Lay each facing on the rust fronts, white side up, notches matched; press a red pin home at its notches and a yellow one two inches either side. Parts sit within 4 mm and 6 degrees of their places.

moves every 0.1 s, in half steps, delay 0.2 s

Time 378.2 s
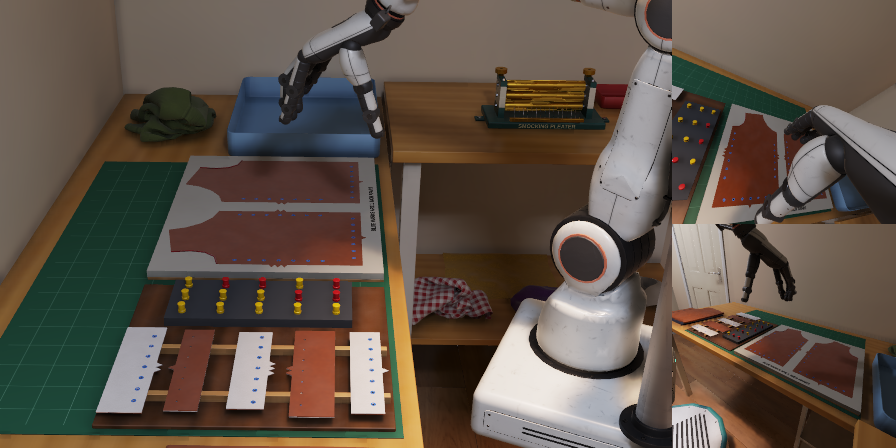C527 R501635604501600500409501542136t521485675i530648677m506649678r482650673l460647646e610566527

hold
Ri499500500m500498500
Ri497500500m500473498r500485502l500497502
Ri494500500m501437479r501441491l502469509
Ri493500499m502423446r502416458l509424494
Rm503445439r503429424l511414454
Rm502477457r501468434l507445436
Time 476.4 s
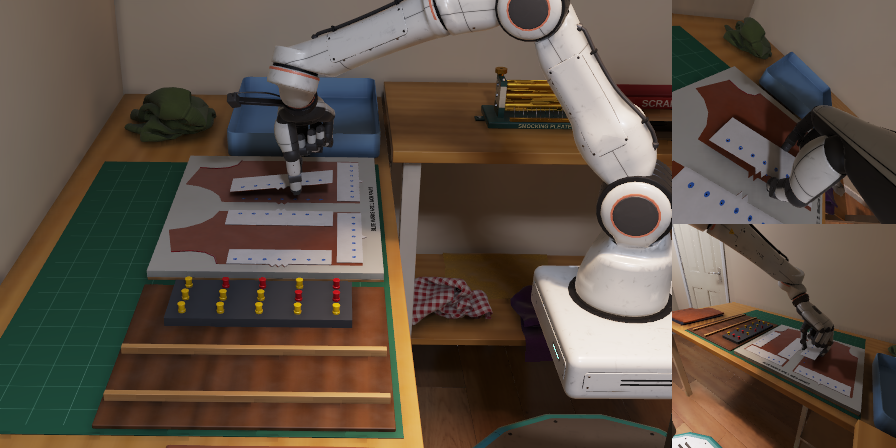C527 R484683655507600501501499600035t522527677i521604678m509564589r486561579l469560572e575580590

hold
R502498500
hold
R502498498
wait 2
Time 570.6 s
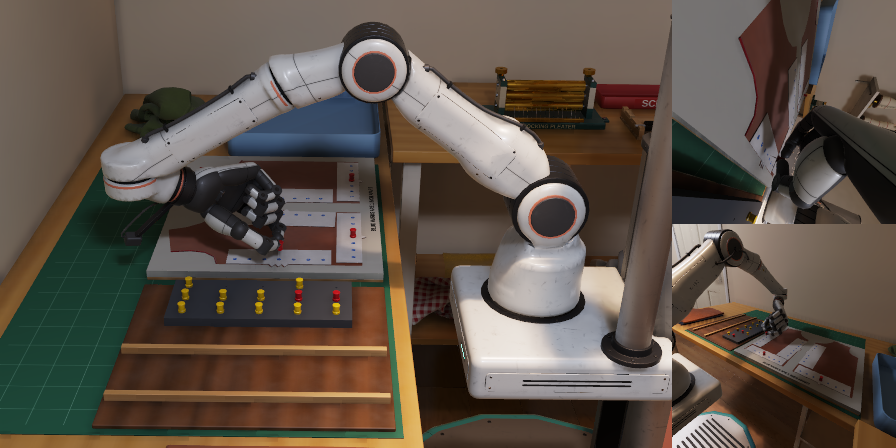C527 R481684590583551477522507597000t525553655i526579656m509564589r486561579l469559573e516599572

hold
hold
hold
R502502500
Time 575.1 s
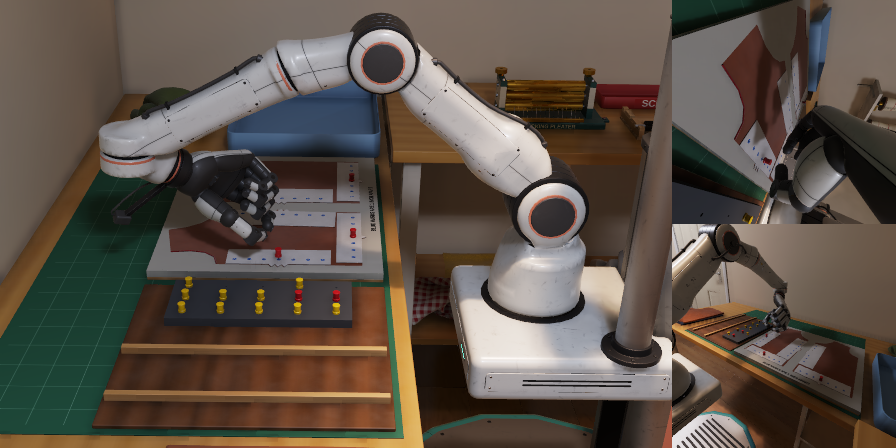C527 R476679591573565480519510598009t525545655i525589657m509561605r486558593l470555585e523591572

R504468498502500534500
R504472498503500529500
R504478500501500522500
R504486500500500514500
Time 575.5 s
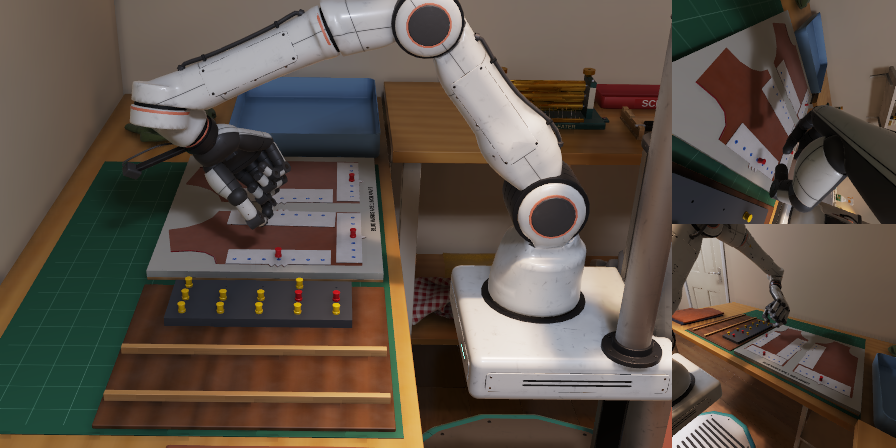C527 R476673591554582481516513598009t525545655i525589657m509561605r486558593l470555585e538579572

R502492500501500506500
R502496500
hold
hold
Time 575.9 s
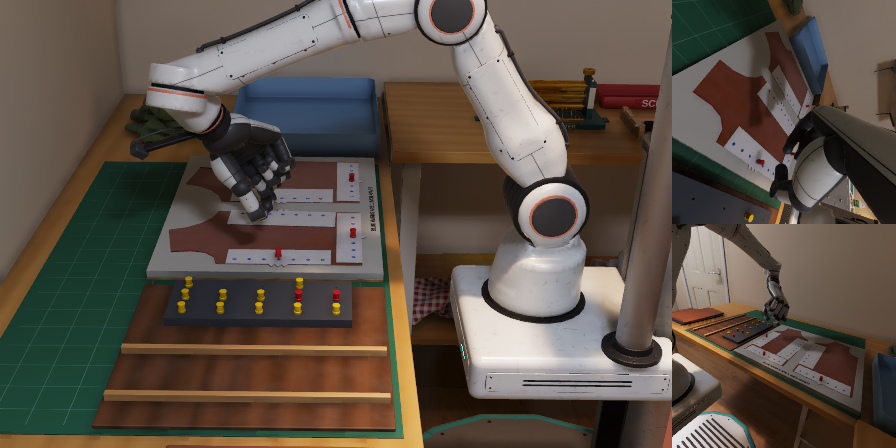C527 R476671591549585481515513598009t525545655i525589657m509561605r486558593l470555585e542577572

hold
Rt500496505i499506507
Rt499480517i496525519
Rt498459522i495546521
Rt498452515i498545511
Rt499463504
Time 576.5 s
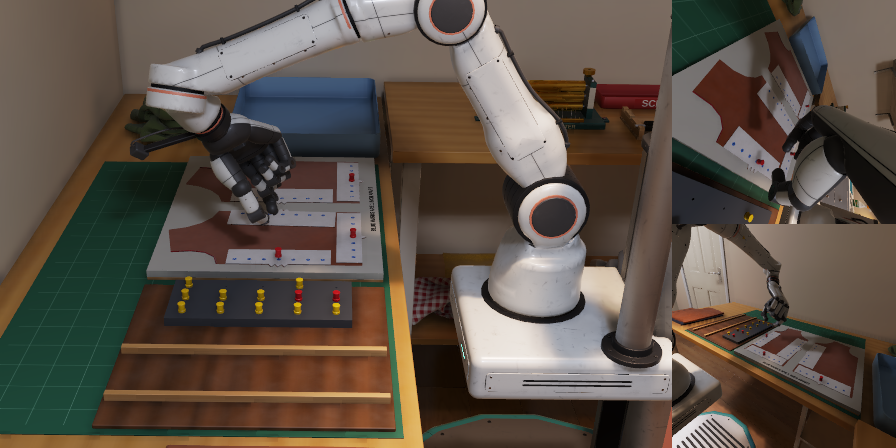C527 R476671591549585481515513598044t524524673i521616677m509561605r486558593l470555585e542577572

Rt499481498i502514497
Rt499491497
Rt499496499
hold
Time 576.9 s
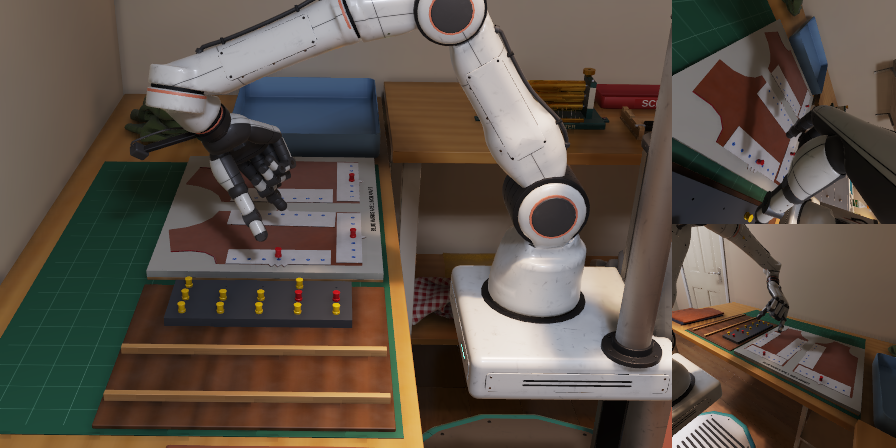C527 R476671591549585481515513598097t522486676i522648677m509561605r486558593l470555585e542577572

Rt500506502i500498501
R502496500t500512502i500492502
R502494500500500502500t500514501i500489502
R504496498t499510500i499489501
R504496498502500504500t499508499i499489500
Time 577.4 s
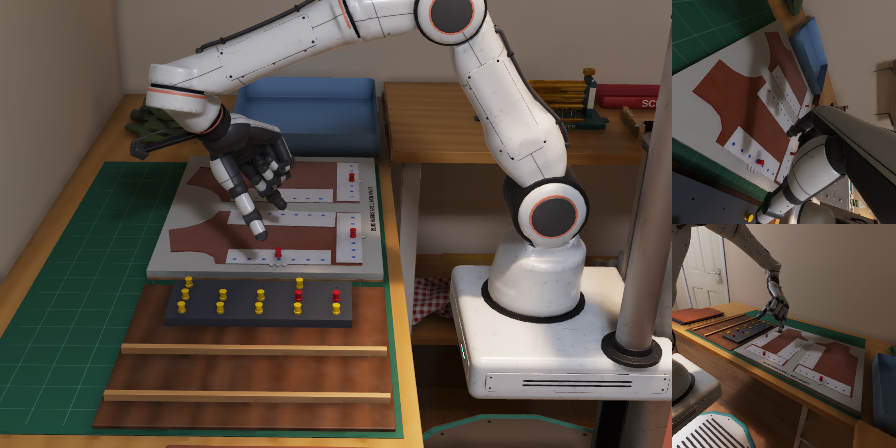C527 R476671591549585481515513598087t522494678i522642678m509561605r486558593l470555585e542577572

R504498498502500504500t500510499i500490499
R504496498502500504500t500510500i500490500
R504496498501498506500t500512500i500489500
R504496497501498506500t500512500i500488500
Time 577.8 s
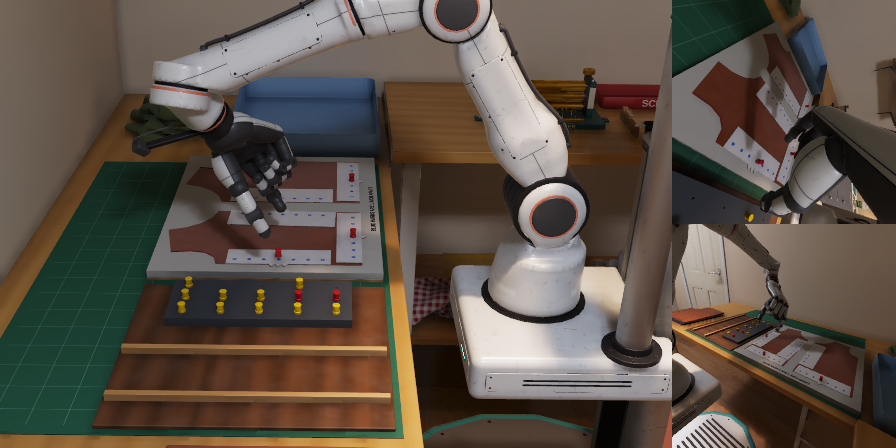C527 R476671590547587482514513598066t521507677i521627678m509561605r486558593l470555585e544575572

R506496497501498506500t500510500i500489500
R504498497501500506500t500509500i500489500
R506496497501500506500t500509500i500488500
R506498497501498508500t500509500i500488500
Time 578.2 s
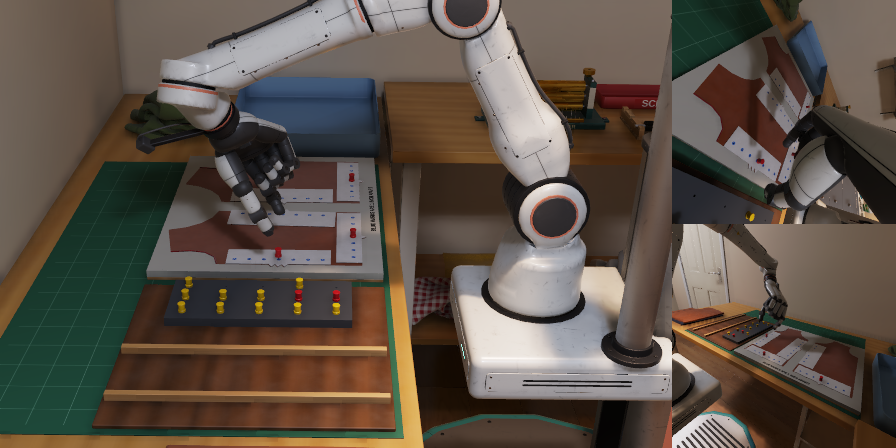C527 R476670589543589483512512598046t521520677i521613678m509561605r486558593l470555585e548574571

R507496495501498508500t500509500i500487500
R507496495501498508500t500510500i500487500
R507498495501498508500t500510500i500487500
R509498495501498510500t500511500i500493500
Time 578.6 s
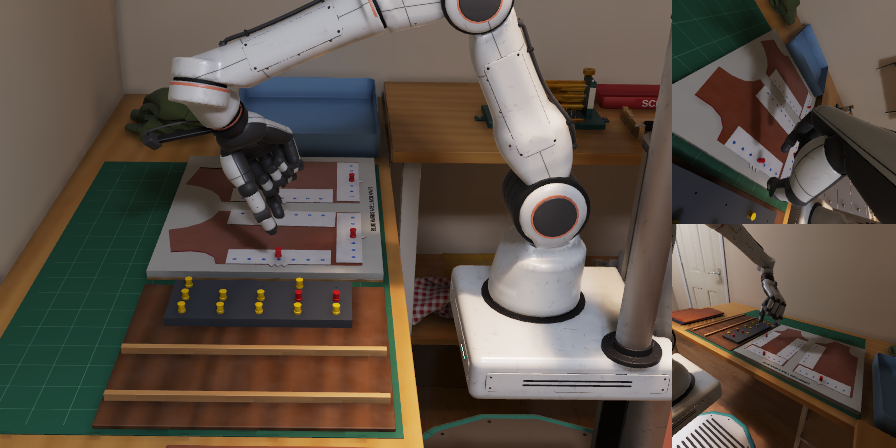C527 R477670588538591485511512599028t521531677i522598678m509561605r486558593l470555585e552572571

R507500495503498510500t500511500i500494500
R507500495503500510500t500507498i501490497m500500499r500500499l500500499
R507502495503500510500t500500499i500497500m500501500r500500501l500501500
R506502497503498510500t500501500i500498500l501500500
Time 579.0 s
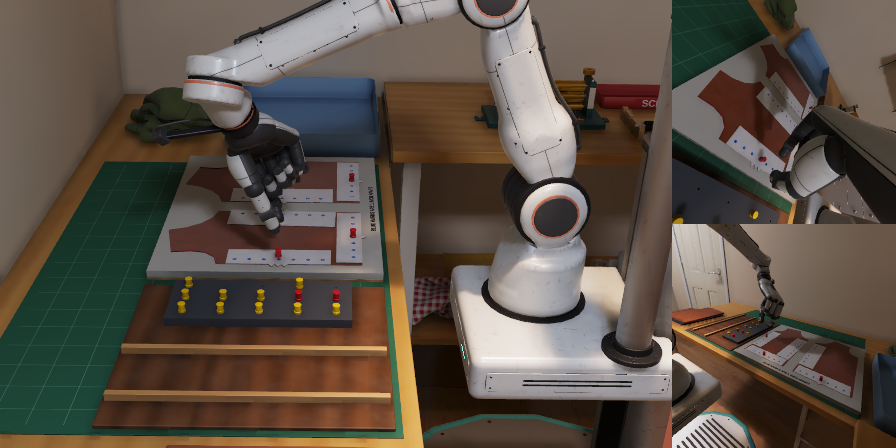C527 R478671587531594487508511599009t521544677i522588679m509561605r486558593l470555585e558570570

R506504497501498510500t501513497i502490497m500500498r500500498l500500498
R506502497501498510500t500499501i500502500m500500501r500499500l500499500
R506504497503498510500t500499500i500501500m500500501
R504504497503498510500t499495502i498508502l500500501
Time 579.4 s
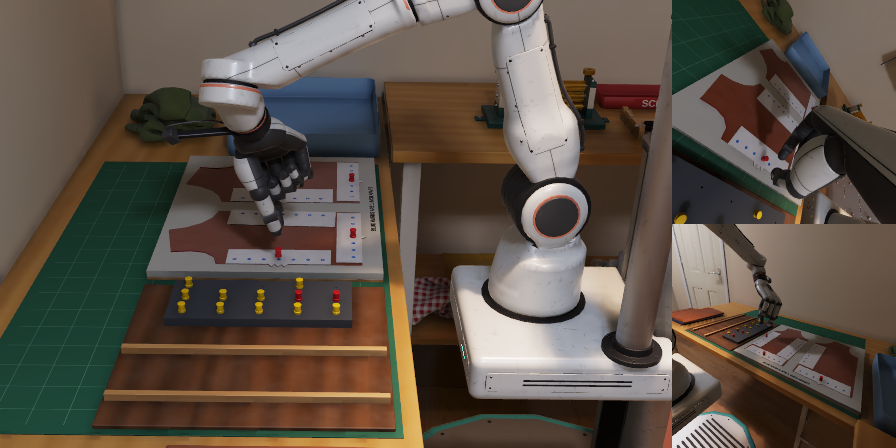C527 R478672586524596488506511599000t522551675i523578676m509562604r486557593l470556583e563568570

R504504498501498510500
R504504498501498510500r500501500
R506506499503500510500
R506504499503500510500
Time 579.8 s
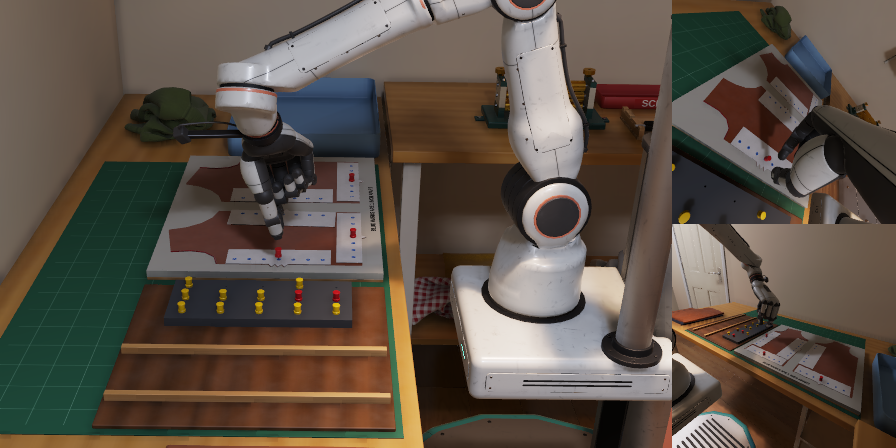C527 R479673586517598490504510599005t521547677i522585678m509562606r486557594l469555584e568567571

R504504498501498510500
R504504500501498508500
R504504500501500508500
R504504500501500508500
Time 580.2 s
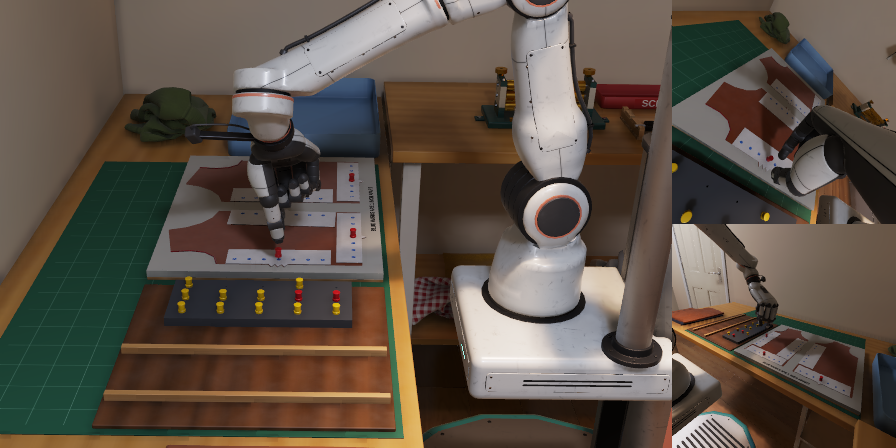C527 R479675585509599492502508600006t521547677i522585678m509562606r486557594l469555584e572566571

R502504500501498508500
R502502498501498506500
R502502498501500506500
R504504500502500504500
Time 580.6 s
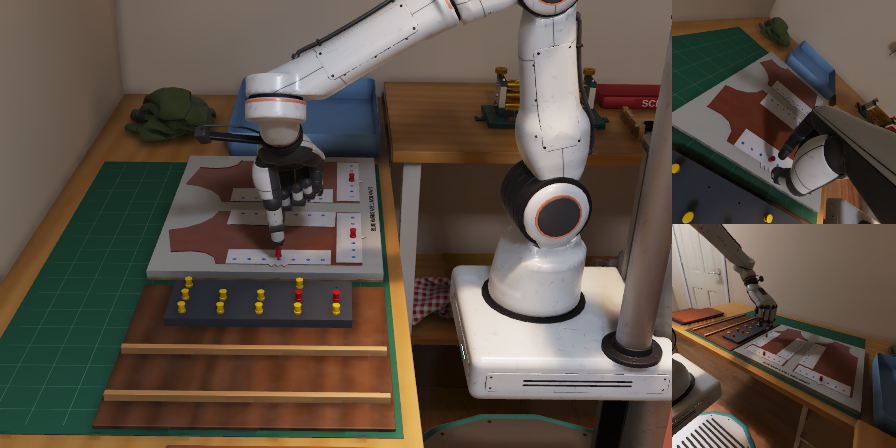C527 R479676585504600493501507600006t521547677i522585678m509562606r486557594l469555584e575566571

R502506502
R502506500500500502500
R502508500
R502508500
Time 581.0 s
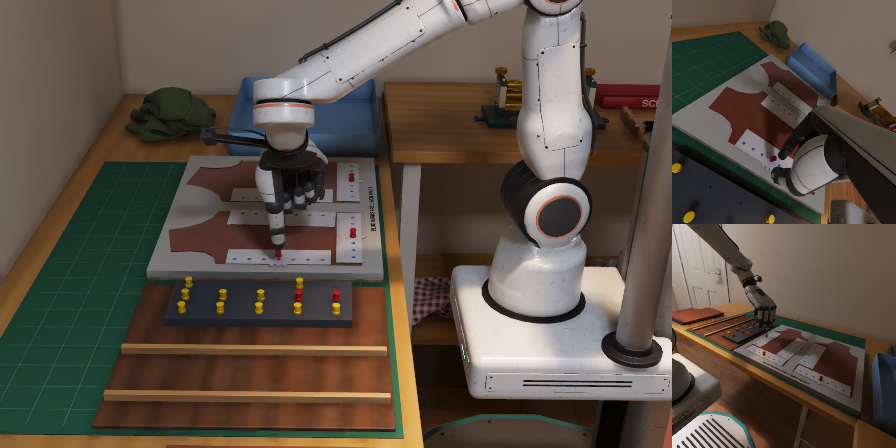C527 R479677585501600493500507600006t521547677i522585678m509562606r486557594l469555584e576566571

R500508502
R500506502
hold
R502500500
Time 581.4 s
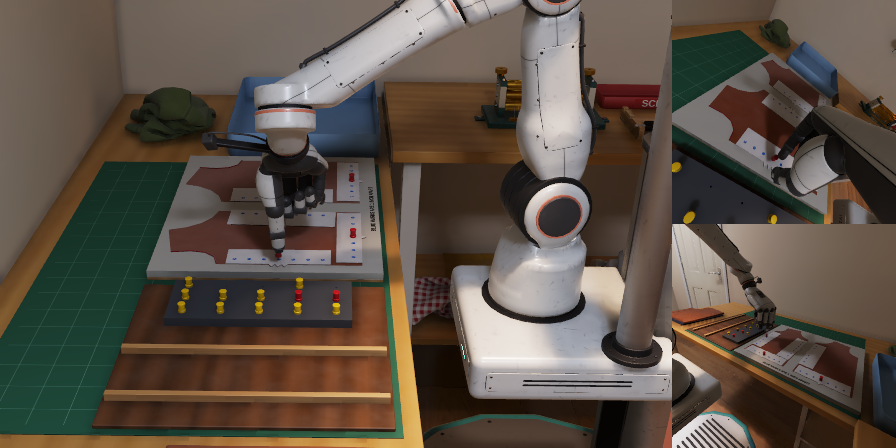C527 R479679585501600493501507600006t521547677i522585678m509562606r486557594l469555584e575566571

hold
hold
R502508500
R502516500500498500500
R502516500
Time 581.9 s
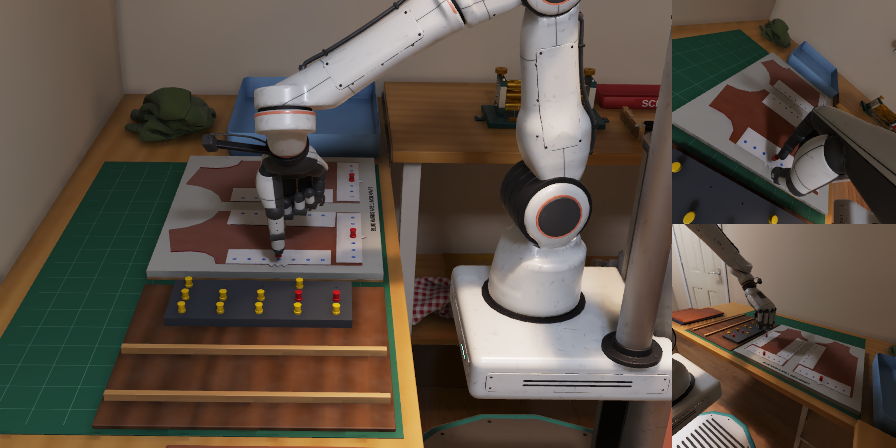C527 R480680585500600493501507600006t521547677i522585678m509562606r486557594l469555584e575566571

R500510502
R502516502
R502524500i499503501
R504522500
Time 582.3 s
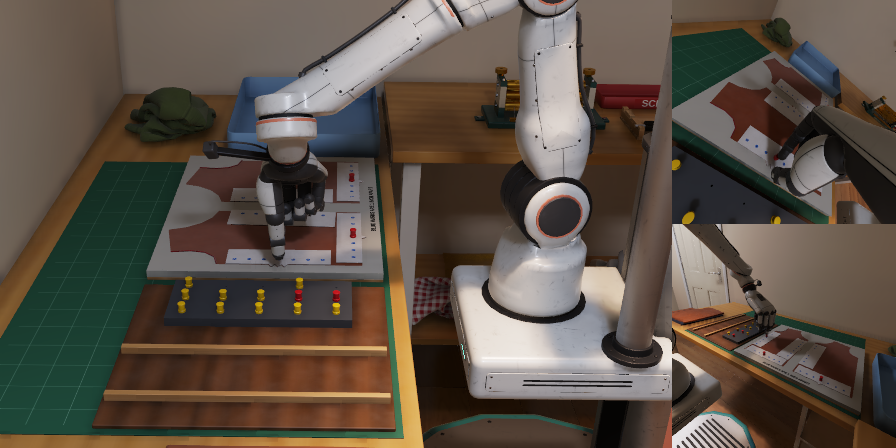C527 R479682585500600494500506600005t521547677i522583677m509562606r486557594l469555584e573566571

R502516498i499505502
Ri499506502
hold
R502514498i499507502
